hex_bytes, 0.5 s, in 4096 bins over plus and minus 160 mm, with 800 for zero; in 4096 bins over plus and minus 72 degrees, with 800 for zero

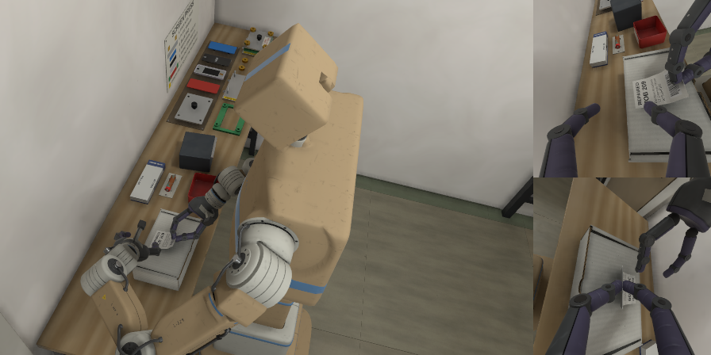R -120 1132 710, -63 65 -43, -76 -62 19, 0, tips 0 -6 145, 0 6 146. L -218 1129 688, 3 71 71, 96 18 -23, 64, tips 0 40 146, 0 -40 147. Base. Camera 1242, 10 76 65, 99 -13 0

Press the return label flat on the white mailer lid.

79B7928608F07FD89FFFF80080080080080080086782C9D78008008007DA800800800800800800800800800
